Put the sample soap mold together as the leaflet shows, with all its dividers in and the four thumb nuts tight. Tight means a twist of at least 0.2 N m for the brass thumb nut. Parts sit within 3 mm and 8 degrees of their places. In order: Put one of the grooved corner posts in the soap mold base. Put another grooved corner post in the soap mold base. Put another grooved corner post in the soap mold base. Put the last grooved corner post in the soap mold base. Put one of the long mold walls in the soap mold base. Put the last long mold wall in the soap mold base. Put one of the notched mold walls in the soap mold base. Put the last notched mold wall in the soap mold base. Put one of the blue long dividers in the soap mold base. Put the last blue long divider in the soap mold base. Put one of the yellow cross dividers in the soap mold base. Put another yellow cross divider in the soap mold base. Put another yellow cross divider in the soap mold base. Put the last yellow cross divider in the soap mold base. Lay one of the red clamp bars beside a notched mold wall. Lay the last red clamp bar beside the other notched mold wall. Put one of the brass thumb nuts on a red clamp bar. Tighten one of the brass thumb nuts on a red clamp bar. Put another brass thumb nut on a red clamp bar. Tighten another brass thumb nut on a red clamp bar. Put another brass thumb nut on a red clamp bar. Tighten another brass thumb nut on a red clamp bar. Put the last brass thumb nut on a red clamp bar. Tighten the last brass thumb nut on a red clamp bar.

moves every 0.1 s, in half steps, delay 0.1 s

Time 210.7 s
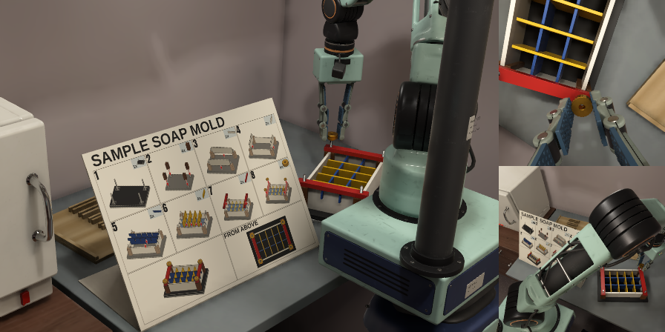C526 R552668650500600500401500483025e583545587

R500510500
R500510500
R500512500
R500510500
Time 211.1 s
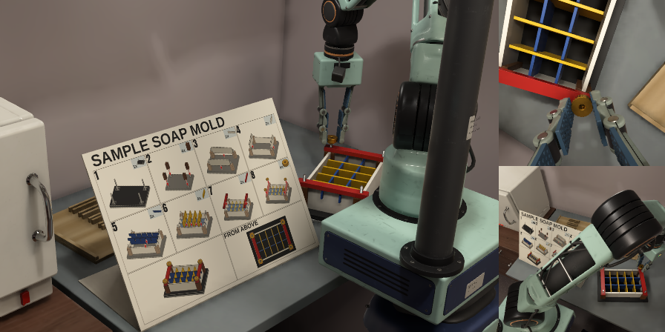C526 R552670650500600500401500483025e583546588

hold
hold
hold
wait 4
R500500500500528500504
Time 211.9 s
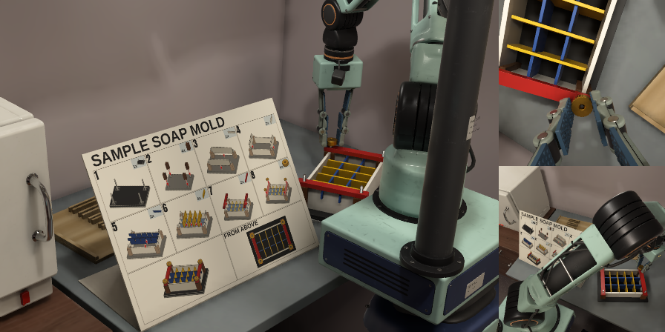C526 R552671650500600500401500483025e583546588

R500498500500560500500
R500500500500588500500
R500500500500606500500
R500500500501612498500
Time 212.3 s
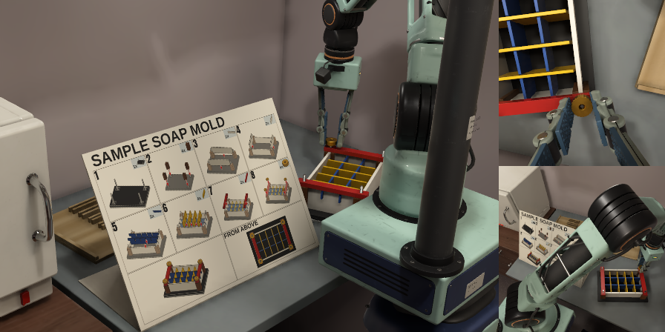C526 R552671650499600500406499534025e580545588

R500500500501612498500
R500500500501612498500
R500500500498612499500
R500498500498612499500
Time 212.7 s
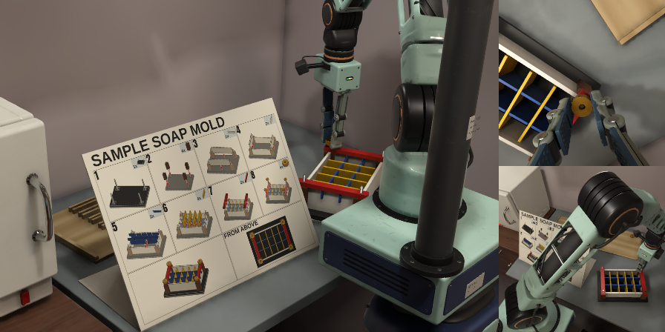C526 R552671650500600501465499594025e571543586

R500498500501612498500
R500498500501614498500
R500498500500614500500
R501498498500614500500
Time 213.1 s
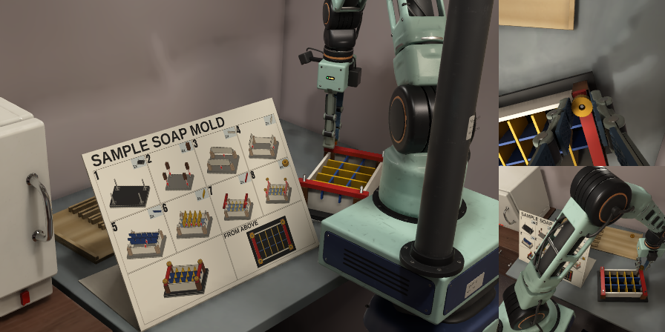C526 R552671650500600501549499587025e563543585

R501498498500612500500
R501498498500612500500
R501498498500614500500
R501498498500614500500
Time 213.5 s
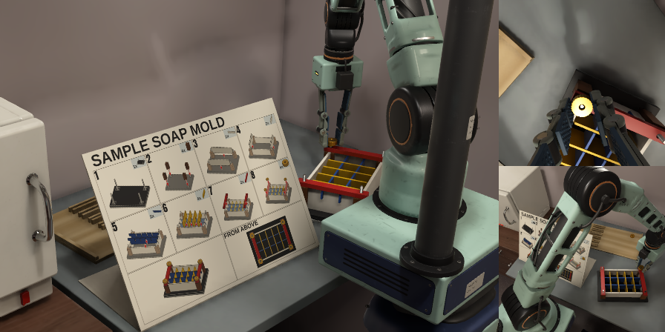C526 R552671650500600501598500520025e556543584

R501498498500614500500
R501498498500614500500
R501498498500614500500
R501498498500612500500
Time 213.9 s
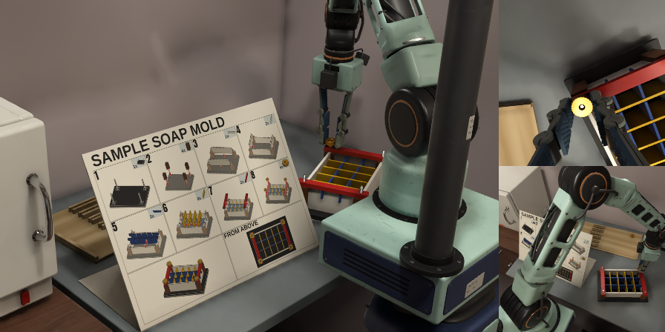C526 R552671650500600501578500438025e548545582

R500498500500614500500
R500498500500612500500
R500498500501612498500
R500498500501614498500
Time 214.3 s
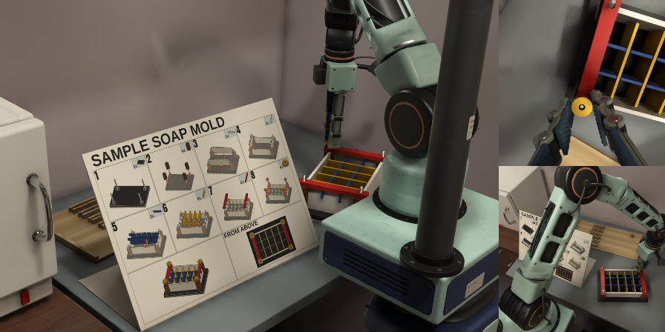C526 R552671650500600500503500400025e540547581

R500498500500612500500
R500498500500612500500
R500498500501614498500
R500498500501612498500
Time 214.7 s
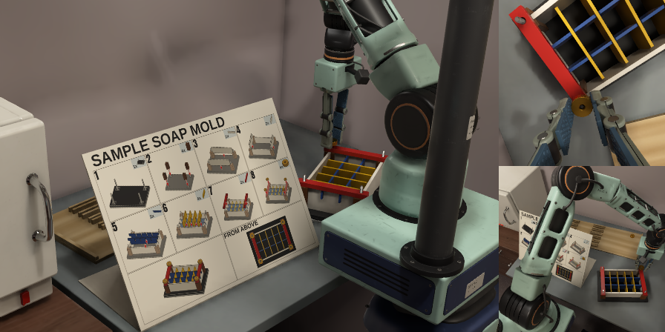C526 R552672650500600500426500433025e531551580

R500498500501610498500
R500498500501594498500
R500498500500572500514
R500498500500540500507
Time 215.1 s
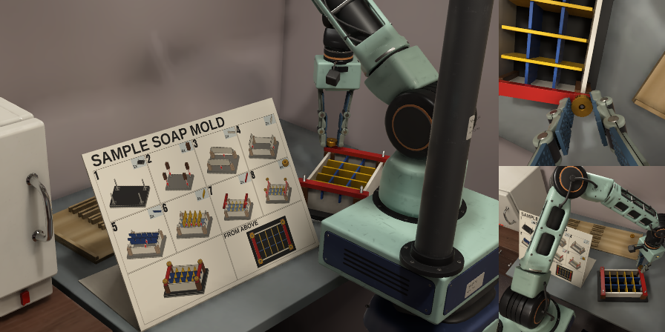C526 R552672649500600500400500503025e524556579

R500498500500512500500
R500500500500502500500
hold
hold
hold
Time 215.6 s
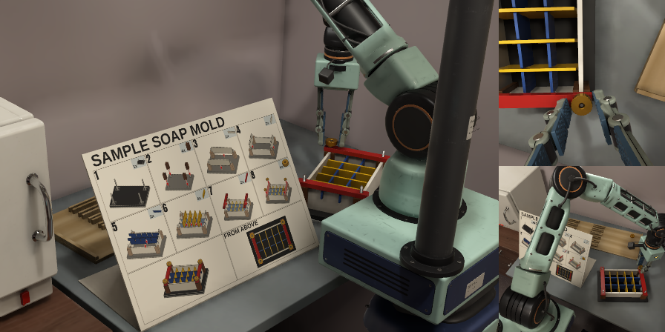C526 R552671650500600500401500515033e522558579

hold
hold
R501500498
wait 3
R498502499500472500500
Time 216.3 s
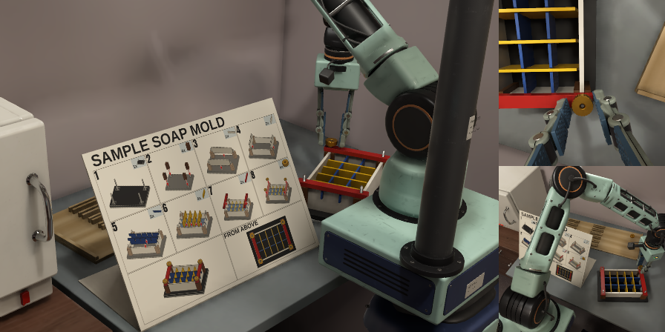C526 R552671649500600500401500515033e522557579

R498502499500442500500e511492501
R502500501500420500500
R502498501500402500500
R500498500500396500500
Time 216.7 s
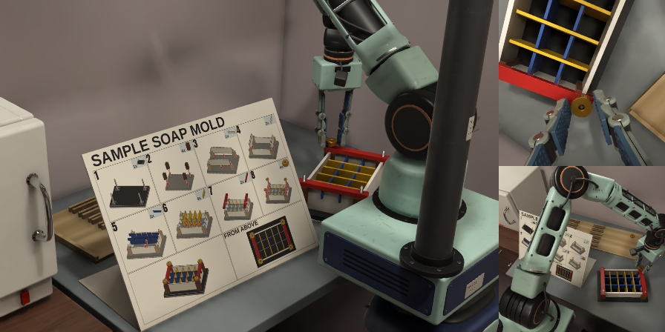C526 R552672650500600500406500467033e525556580

R500500500500394500500
R500500500500392500500
R500498500500392500500
R501500498500394500500
